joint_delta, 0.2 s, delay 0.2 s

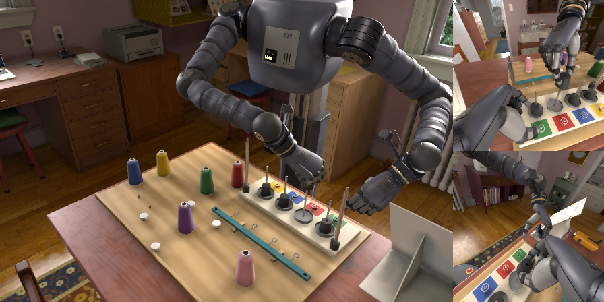R joints 66 -10 -91 75 97 -58 -21, 302 242 172, -33 -8 -94, -23 97 0, 15, tips 15 26 124, 15 66 125, 7 45 63, -10 43 56, -22 42 51. L joints -51 33 37 120 90 -57 -16, 266 353 126, -4 -55 -83, -100 7 1, 28, tips 15 -17 124, 15 -76 125, 6 -44 74, -10 -40 66, -21 -39 59. Torso joints 764. Base. Camera 1048 582 746, -65 -56 -52, -65 76 -1

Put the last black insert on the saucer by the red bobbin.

R471495489470490511470486t501514496i502487497m500499500r500500500l500500500 L500500500500500500500501t500500500i500500500m500500500r500500500l499500500 B500500500
